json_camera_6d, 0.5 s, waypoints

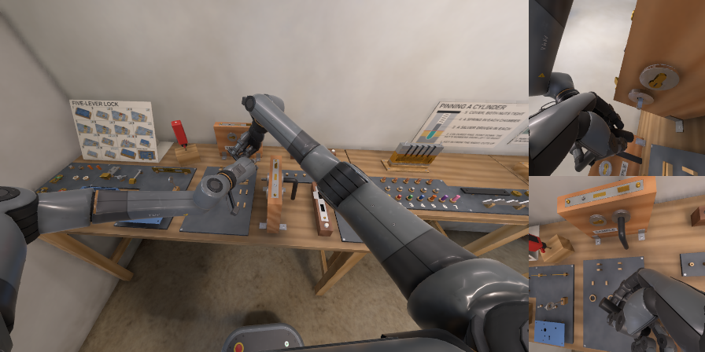R -112 -85 682, -73 68 0, 17 19 97, 13, tips 17 31 123, 25 60 124, 6 61 124, -14 42 57. L -62 -18 673, -1 -2 100, -74 67 0, 14, tips 16 -30 124, 25 -61 125, 6 -60 125, -13 -40 66. Base. Camera 612, 0 -70 -71
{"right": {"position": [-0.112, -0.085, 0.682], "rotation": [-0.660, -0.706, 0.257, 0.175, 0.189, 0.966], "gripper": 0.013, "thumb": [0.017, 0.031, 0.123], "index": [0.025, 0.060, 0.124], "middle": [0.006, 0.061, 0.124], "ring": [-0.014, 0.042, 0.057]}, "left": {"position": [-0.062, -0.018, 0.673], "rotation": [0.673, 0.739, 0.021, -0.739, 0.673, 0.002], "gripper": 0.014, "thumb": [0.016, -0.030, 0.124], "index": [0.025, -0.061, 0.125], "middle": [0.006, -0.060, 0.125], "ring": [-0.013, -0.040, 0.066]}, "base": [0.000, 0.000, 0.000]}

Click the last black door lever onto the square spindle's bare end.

{"right": {"position": [-0.112, -0.085, 0.682], "rotation": [-0.660, -0.705, 0.258, 0.176, 0.189, 0.966], "gripper": 0.000, "thumb": [0.022, 0.065, 0.107], "index": [0.024, 0.042, 0.117], "middle": [0.006, 0.045, 0.116], "ring": [-0.013, 0.042, 0.057]}, "left": {"position": [-0.062, -0.018, 0.673], "rotation": [0.673, 0.739, 0.021, -0.739, 0.673, 0.002], "gripper": 0.000, "thumb": [0.021, -0.064, 0.110], "index": [0.024, -0.043, 0.118], "middle": [0.006, -0.046, 0.117], "ring": [-0.013, -0.040, 0.063]}, "base": [0.000, 0.000, 0.000]}
